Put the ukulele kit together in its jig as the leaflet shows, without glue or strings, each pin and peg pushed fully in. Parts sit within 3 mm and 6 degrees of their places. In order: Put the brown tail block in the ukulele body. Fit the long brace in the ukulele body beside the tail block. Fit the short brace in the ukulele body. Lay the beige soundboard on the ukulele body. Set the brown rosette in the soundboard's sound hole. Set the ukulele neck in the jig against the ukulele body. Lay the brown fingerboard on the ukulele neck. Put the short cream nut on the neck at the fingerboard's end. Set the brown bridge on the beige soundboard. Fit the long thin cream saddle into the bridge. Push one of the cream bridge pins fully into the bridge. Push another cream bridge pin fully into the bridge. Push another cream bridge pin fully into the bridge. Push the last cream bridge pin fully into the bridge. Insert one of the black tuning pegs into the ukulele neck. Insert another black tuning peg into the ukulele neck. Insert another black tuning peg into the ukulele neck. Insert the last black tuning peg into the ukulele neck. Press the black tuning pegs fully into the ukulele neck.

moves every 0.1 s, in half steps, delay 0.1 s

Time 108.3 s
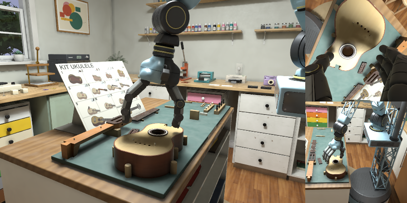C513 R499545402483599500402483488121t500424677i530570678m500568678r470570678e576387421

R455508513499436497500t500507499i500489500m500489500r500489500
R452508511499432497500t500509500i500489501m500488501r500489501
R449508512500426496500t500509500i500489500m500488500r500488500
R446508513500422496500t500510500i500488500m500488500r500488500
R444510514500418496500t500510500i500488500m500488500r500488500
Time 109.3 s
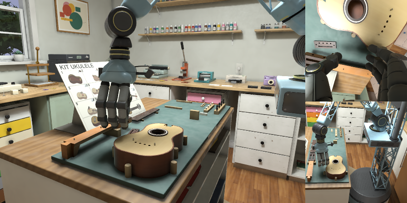C513 R475548407500600491491491401067t500449676i530541678m500539678r470541678e552405450

R443510511504416502500t500502500i500498500m500498500
R443510511504414502500t500501500m500499500
R443512511504414502500t500502500
R442518513503416504500t500501500i500499500
R448524510503424504500t500505499i500497499m500498499r500497499
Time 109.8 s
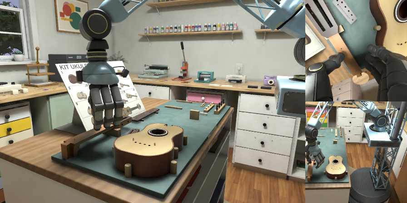C513 R460550410505600496562493422058t500456676i530538678m500537678r470538678e540420459

R463530506501446503500t500502500i500499500m500501500r500499500
R480532503501470503500t500501500m500501500
R492522503t500501500i500502500r500502500
Rt500502500i500501500r500501500
R497502501
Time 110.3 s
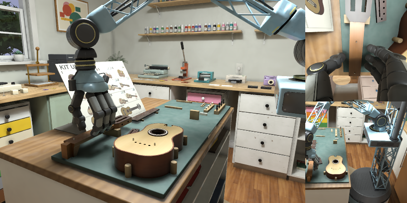C513 R453556412505600499589495454056t500458676i530537678m500537678r470537678e534430461

R497504501500500500500
R497506501
R498516499
R498524499
R496528498
